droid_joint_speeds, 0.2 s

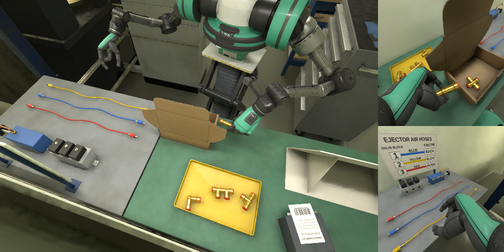R joints -17 41 40 127 53 -74 52, 418 -421 199, 37 44 -82, 77 -64 0, 25, tips 15 19 125, 15 74 126, 6 43 74, -10 41 66, -21 39 59. L joints -3 57 -1 133 62 -70 44, 377 193 125, -16 -43 -89, -99 6 15, 7, tips 17 -31 124, 16 -61 125, 6 -45 63, -10 -43 56, -22 -42 51. Torso joints 343. Base. Camera 817 303 783, -44 -33 -84, -55 83 -3

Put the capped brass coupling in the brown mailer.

[-0.01, -0.01, 0.01, 0.01, 0.00, 0.00, 0.00, 0.75, 0.000, 0.000, 0.000, 0.000, 0.000, 0.000, 0.000, 0.000, 0.000, 0.000, 0.000, 0.000, 0.000, 0.000, 0.000, 0.72, -0.40, -0.87, 0.01, -0.33, -0.15, 0.33, 1.00, 0.000, 0.000, 0.000, 0.000, 0.000, 0.000, 0.000, 0.000, 0.000, 0.000, 0.000, 0.000, 0.000, 0.000, 0.000, 0.000, 0.000, 0.000, 0.00]
